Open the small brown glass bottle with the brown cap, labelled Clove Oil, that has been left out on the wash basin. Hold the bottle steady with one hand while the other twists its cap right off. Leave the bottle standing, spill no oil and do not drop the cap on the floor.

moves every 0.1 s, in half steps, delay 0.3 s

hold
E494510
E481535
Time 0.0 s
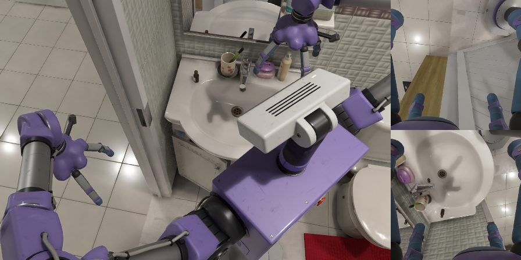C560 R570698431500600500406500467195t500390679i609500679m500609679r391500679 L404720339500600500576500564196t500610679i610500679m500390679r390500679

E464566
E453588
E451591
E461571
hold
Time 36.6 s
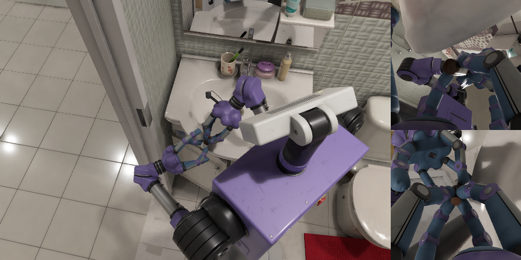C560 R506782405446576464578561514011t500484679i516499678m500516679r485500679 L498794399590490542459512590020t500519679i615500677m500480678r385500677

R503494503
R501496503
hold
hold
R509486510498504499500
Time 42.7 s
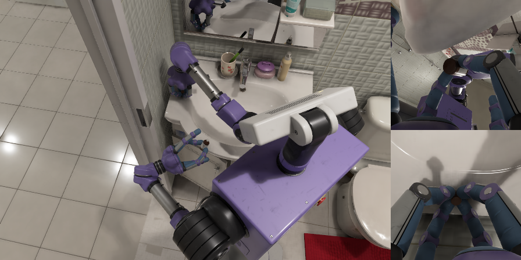C560 R475797475496600506418500443011t500484679i516500678m500515679r485499678 L498794399590490542459512590020t500519679i615500677m500480678r385500677

hold
hold
hold
hold
Rm502487493r513498492
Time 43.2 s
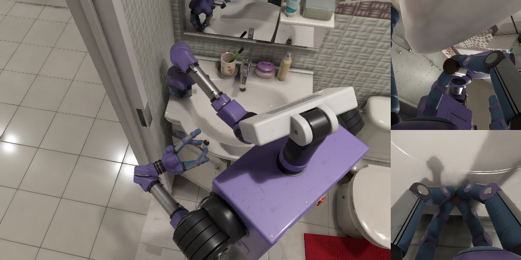C560 R475797475496600506418500443011t500484679i516500678m500515679r485499678 L498794399590490542459512590020t500519679i615500677m500480678r385500677

Rt500504498i495501498m501494497r506499497
R500498500t500499500i501500500m500501500r499500500
R500496500t500497500i502500500m500502500r498500500
R500496500t500496500i504500500m500504500r496500500
Rt500489500i512500500m500512500r488500500
Rt500487500i514500500m500514499r486500500
Rt500490500i510501500m500511500r489500500
Rt500496500
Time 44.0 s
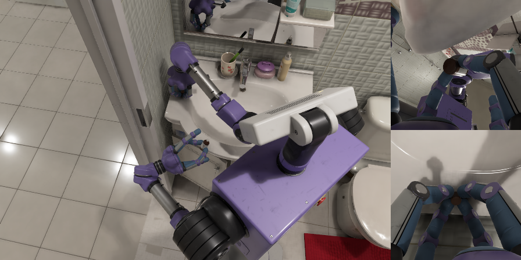C560 R475797475496600506418500443017t500481679i518499679m500518679r482500679 L498794399590490542459512590020t500519679i615500677m500480678r385500677

R500496500 Lt501479488m498530480
R500478500
R503458497499500502500
R513444484501496509500
R526442470501490518500t500496500i504500500m500504500r496500500
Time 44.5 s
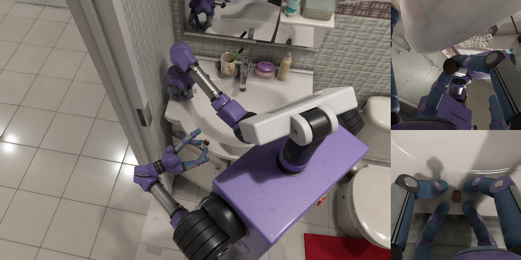C560 R475796475496600506418500443042t500469679i530500679m500531679r469500679 L498794399590490542459512590020t500519679i615500677m500480678r385500677

R538454457498486525500
R546470448496482529500
R550484439494480530500
R551490430493478532500
R553492425491476531500
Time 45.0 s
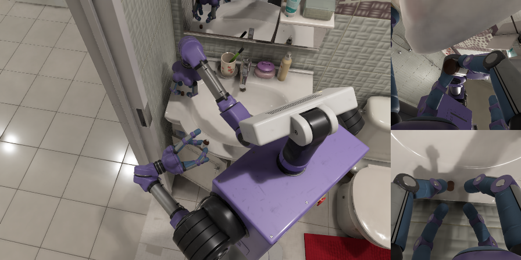C560 R480783469483598506422491438047t500466679i533500678m500533679r467500679 L498794399590490542459512590020t500519679i615500677m499480678r385500677

R556492419488476528500
R554488414487476525500
R553486411485474524500
R552484407484474522500
R549486405484474517500
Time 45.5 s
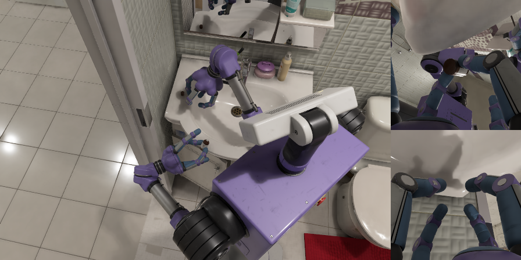C560 R493779450457590496441468426050t500465679i534500679m500535679r465500679 L498794399590490542459512590020t500519679i615500677m499480678r385500677

R541492402483476515500
R533502401484476513500
R524512412485480511500
R513518427488484508500 Lt500479487m500530480
R509518447491490505500
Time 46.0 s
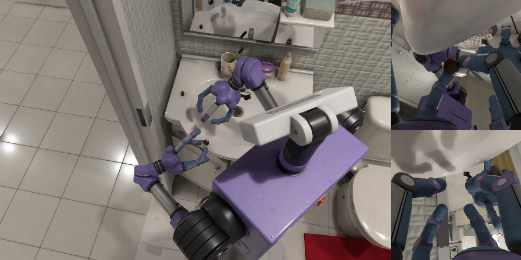C560 R505775425444579476465451420050t500465679i534500679m500535679r465500679 L498794399590490542459512590020t500519679i615500677m499480678r385500677

R504514465494494504500
hold
R500502496
hold
hold
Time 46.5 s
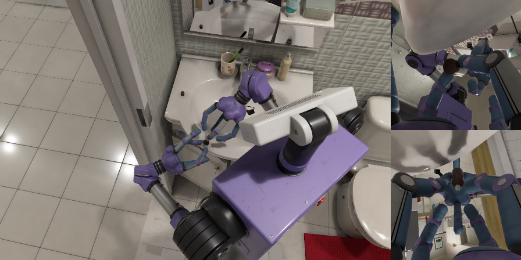C560 R509778407443573463478442421050t500465679i534500679m500535679r465500679 L498794399590490542459512590020t500519679i615500677m499480678r385500677

R495508496
R487516490
R480526485
R478532484t500501500m500499500
R480534485t500504498i495500498m500494498r505500498
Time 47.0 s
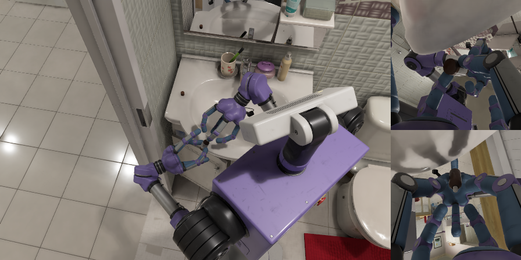C560 R509779406443572462479442421050t500465679i534500679m500535679r465500679 L498794399590490542459512590020t500519679i615500677m499480678r385500677

R483530489t500503500i497500500m500497500r503500500
R488522493t500503499i495500499m500495498r505500499 Lm501530481
R493514495t500506498i492500497m500491496r508500497
Rt500501500i499500500m500498500r501500500
R500502500t500503499i496500499m500495499r504500499
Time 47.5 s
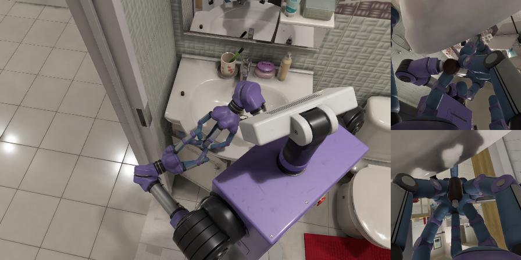C560 R503787402443572462479442422043t500468678i531500678m500531678r468500678 L498794399590490542459512590020t500519679i615500677m499480678r385500677

Rt500497502i505500503m500506503r496500503
Rt500502501i499500502m500499502r501500502
Ri499500502m500499502r502500502
Rt500504500i496500500r504500500
Rt500504501i494500500m500495500r506500500
Rt500504501i494500500m500495500r506500500
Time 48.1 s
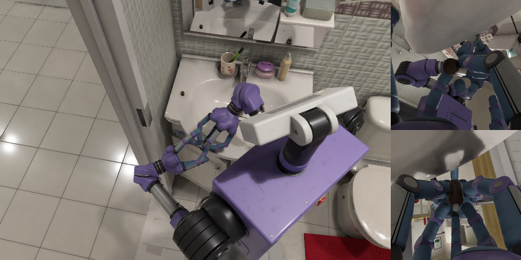C560 R503788402443572462479442421039t500470678i529500679m500529678r471500679 L498794399590490542459512590020t500519679i615500677m500480678r385500677

Rt500505500i495500500m500495500r505500500
Rt500506500i494500500m500494500r506500500
Rt500501499i499500499m500494499r506500499
R498500499t500503498i496499498m500497498r504500498
Rt500507496i490499495m500492495r509500495
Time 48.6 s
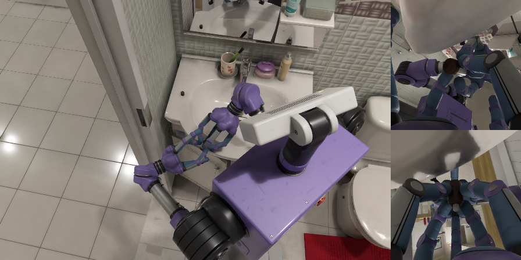C560 R503788402443572462479442421027t500476680i523500679m500523679r477500679 L498794399590490542459512590020t500519679i615500677m500480678r385500677

Rt500510496i487500494m500490494r511500494
Rt500509496
Ri488500494
hold
hold
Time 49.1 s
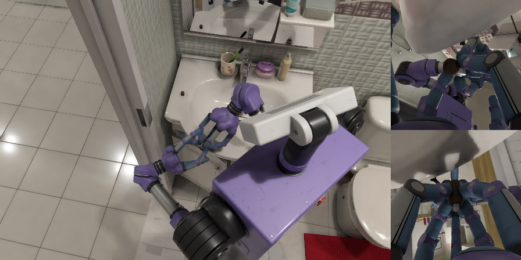C560 R503788402443573462479442421022t500478679i522500679m500520679r480500679 L498794399590490542459512590020t500519679i615500677m500480678r385500677

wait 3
Lt500489494m500516492
Lt500499500m500501500
Ri487499494m500490495r511500494 Lt500502500m500498500
Rt500510495i485499492m500488494r513500493 Lt500504500m500496500
Rt500511494i484499491m500487493r514500492 Lt500511499i509500496m500489500r491500496
Rt500510495i485499492m500488494r512500494 Lt500516499i519500489m500483500r483500491
R500500500t500508496i488499494m500491495r509500495 Lt500511500i520500488m500481501r483500491
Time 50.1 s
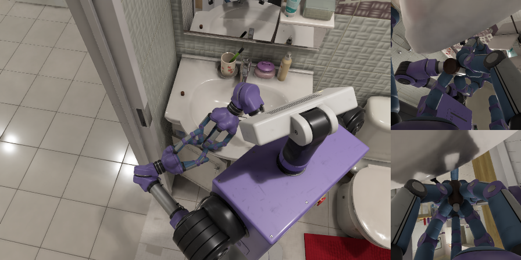C560 R503788402443573462479442421022t500478679i522500679m500520679r480500679 L498794399590490542459512590023t500521679i615500677m500479678r385500677

Lt500504500i519500488m500493501r484500489
Rr510499495 Li514500490m500500501r485500489
Li509500493r488500491
Lr492500494
Li504500496r497500497
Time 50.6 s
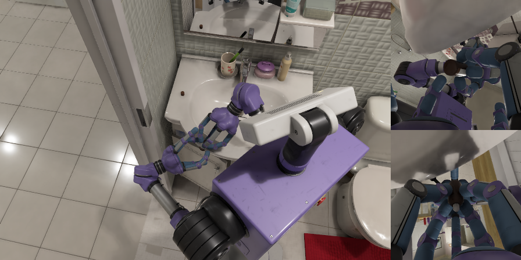C560 R503788402443572462479442421022t500478679i521500679m500520678r480500679 L498794399590490542459512590054t500535679i640500663m500462679r365500666

Lm500501500
hold
R507492505 Li503500497
R518476514
R521462533499504497500 Li503500497
R512456553499514493500
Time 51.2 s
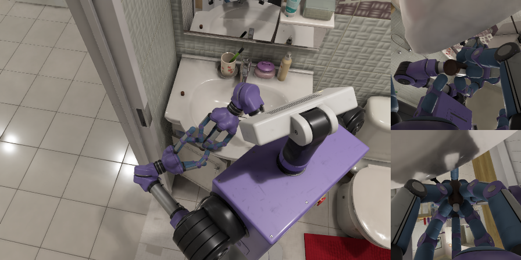C560 R503788402443572462479442421022t500478679i521500679m500520678r480500679 L498794399590490542459512590051t500535679i643500661m500465679r355500658

R498462571500524489500t500509495i486499493m500489495r511499494
R484476580501532487500t500510494i485499492m500488494r513499493 Li503500497
R475488585499536487500t500511494i484499491m500487493r514499492
R473492589500536485500 Li503500497
R475494589500536485500r514499493 Li503500497
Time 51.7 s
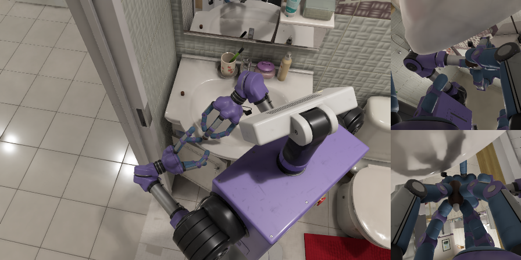C560 R506780413443575467468443424022t500478679i521500679m500520678r480500679 L498794399590490542459512590050t500535679i641500662m500465679r354500658

R476494588500538485500 Li503500497
R476496588501538483500 Li503500497
R476496588501536483500
R477496586501536483500 Li505500496
R479496587501538483500
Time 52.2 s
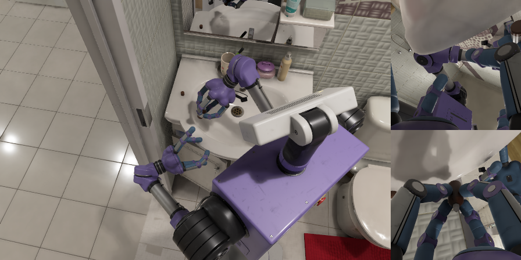C560 R499777437446583485438449440021t500478679i521500679m500519678r480500678 L498794399590490542459512590050t500535679i638500664m500465679r354500658

R479494585501538483500
R480494583499536482500 Li505500496
R481494581499536482500 Li504500496
R482496579500536480500
R484500578500534480500 Li504500496
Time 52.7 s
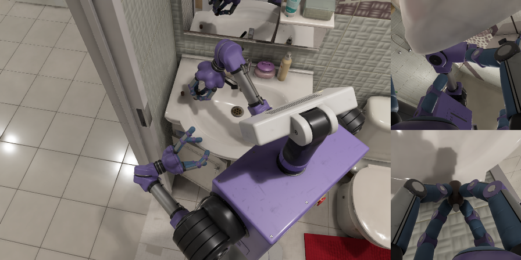C560 R494776461457590500415460466021t500478679i521500679m500519678r480499679 L498794399590490542459512590050t500535679i642500662m500465679r354500658

R488502575498534480500 Li503500497
R491510572498534480500
R495520569498534480500
R498536556496528483500 Li503500497
R502550538498520488500
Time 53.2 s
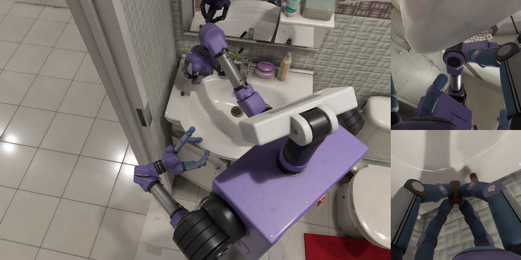C560 R490776481473596507404474493021t500478679i521500679m500519678r480499679 L498794399590490542459512590050t500535679i642500661m500465679r354500658

R503552519500510494500 Li503500497
R500542506 Li503500497
R500526500 Li506500494
R499512497 Li507500494
hold
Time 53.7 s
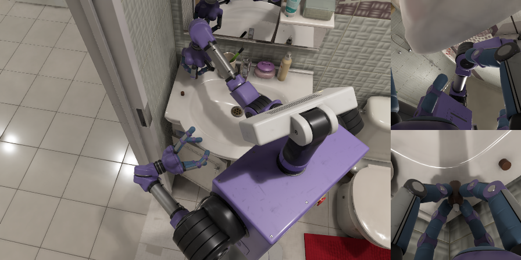C560 R490785496490599508402489519021t500478679i521500679m500519678r480499679 L498794399590490542459512590050t500535679i640500663m500465679r354500658

Ri484498491m501488494 Li503500497
Li503500497
R500502500
R500506500
R500510500 Li505500496
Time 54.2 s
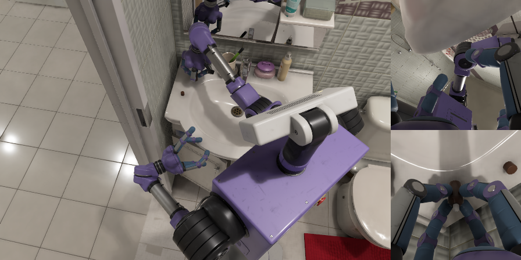C560 R490789496490599509402489518021t500478679i521500679m500519678r480500679 L498794399590490542459512590050t500535679i644500659m500465679r354500658

R500512500
R500510500 Li503500497
R500508500
R500508500
R500500500
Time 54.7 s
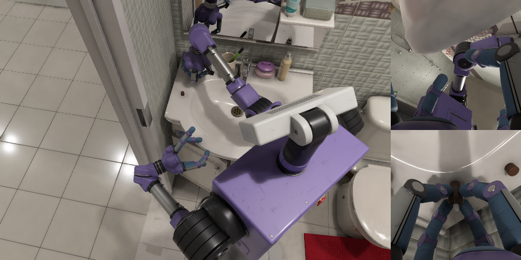C560 R490791496490599509402489518021t500478679i521500679m500519678r480500678 L498794399590490542459512590050t500535679i645500658m500465679r354500658

hold
hold
hold
hold
hold
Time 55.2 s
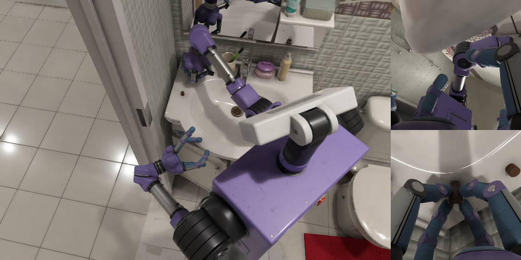C560 R490791496490599509402489518021t500478679i521500679m500519678r480500678 L498794399590490542459512590050t500535679i646500657m500465679r354500658

R500498500t501510495i486498493m501490495r512499494
Rt500504498i494499497m500496498r505500497
R500496500t500499500i501500500m500501500r499500500
R500494500t500497500i503500500m500503500r497500500
R500488500t500496500i504500500m500504500r496500500
R500480500t500486500i514500500m500515500r485500500
R502464501m500515500r485500500
R501452498502502501500t500491500
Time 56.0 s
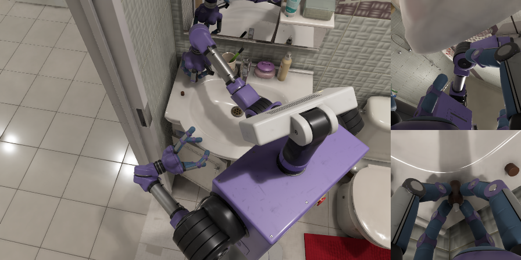C560 R490790496490599509402489518026t500476679i523500679m500522678r478500679 L498794399590490542459512590050t500535679i646500657m500465679r354500658

R502446494506502502500m500505501r495500501
R507444488507500505500
R516450477510500507500
R523458466514500508500
R528468453515500511500
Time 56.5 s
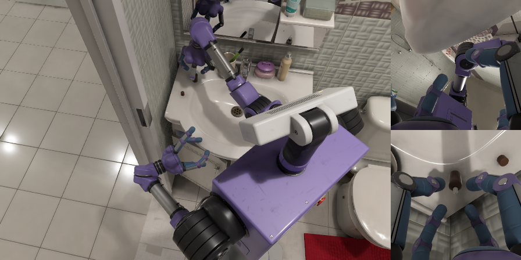C560 R491779495489599512403487519054t500463679i536500679m500537679r463500679 L498794399590490542459512590050t500535679i646500657m500465679r354500658

R532478450515500511500
R527490457512500507500
R517496470507500505500
R508500486504498502500
hold
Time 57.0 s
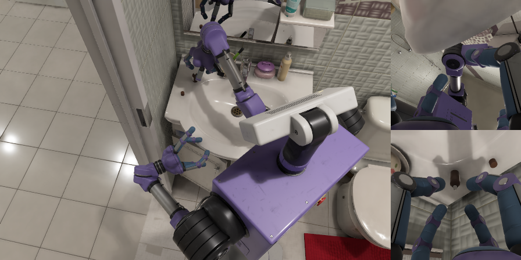C560 R498769485480595525404475516054t500463679i537500679m500537679r463500679 L498794399590490542459512590050t500535679i646500657m500465679r354500658

hold
hold
hold
hold
hold
R501500498
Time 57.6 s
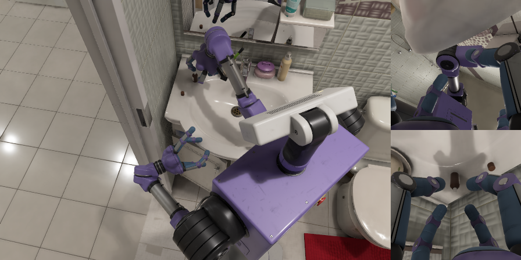C560 R499769482478594528405474515054t500463679i537500679m500537679r463500679 L498794399590490542459512590050t500535679i646500657m500465679r354500658

hold
R500500500
hold
hold
hold
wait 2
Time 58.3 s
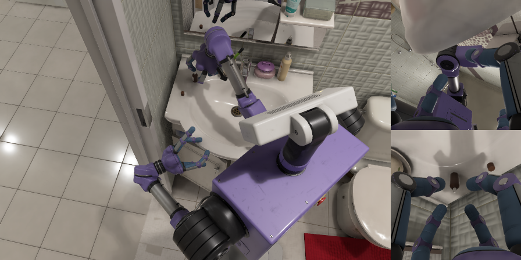C560 R499769482478594527405474515054t500463679i537500679m500537679r463500679 L498794399590490542459512590050t500535679i646500657m500465679r354500658

hold
hold
hold
hold
hold
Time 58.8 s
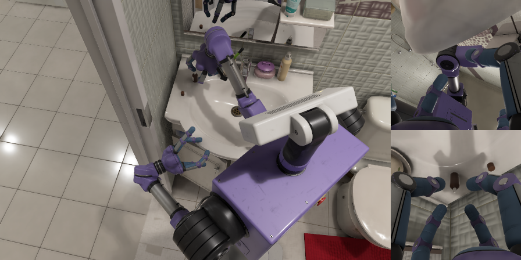C560 R499769482478594527405474515054t500463679i537500679m500537679r463500679 L498794399590490542459512590050t500535679i646500657m500465679r354500658

done
